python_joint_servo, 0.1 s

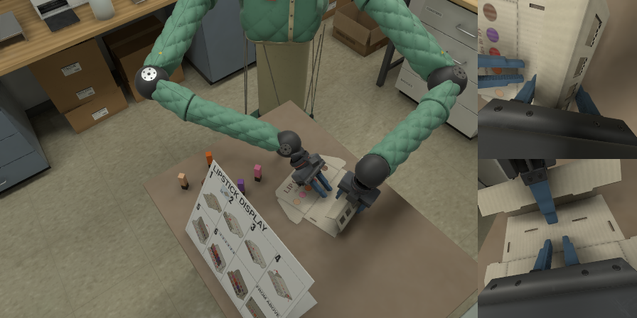R joints 76 20 -98 95 -132 33 35, 805 210 868, 40 65 -65, 85 -52 0, 22. L joints 59 43 -60 88 76 -95 7, 849 283 882, -7 -13 -99, 51 84 -15, 66. Torso joints 697. Base. Camera 1461 97 1931, -58 -15 -80, -14 99 -8
right.servo_j([1.328, 0.352, -1.714, 1.661, -2.300, 0.577, 0.618])
right.gripper.move(0.022)
left.servo_j([1.038, 0.743, -1.045, 1.527, 1.318, -1.662, 0.125])
left.gripper.move(0.066)
torso.move(0.697)
base.move(0.000, 0.000, 0.000)

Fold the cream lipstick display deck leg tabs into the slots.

right.servo_j([1.327, 0.342, -1.730, 1.645, -2.282, 0.583, 0.609])
left.servo_j([1.043, 0.744, -1.075, 1.566, 1.242, -1.658, 0.163])
left.gripper.move(0.065)
torso.move(0.696)
